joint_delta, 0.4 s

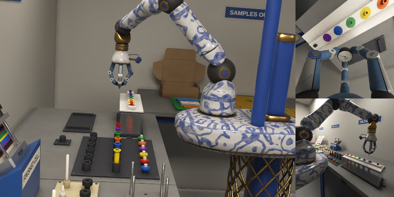R joints -1 37 -49 95 31 62 -87, 460 -267 183, 0 0 -100, 86 50 0, 32, tips 0 -23 145, 21 12 146, -21 13 146. Torso joints 568. Base. Camera 450 1570 512, -7 -98 -21, -100 5 7

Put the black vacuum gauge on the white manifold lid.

R611513496459500529404485t500533479i458476463m542476464 B500500500
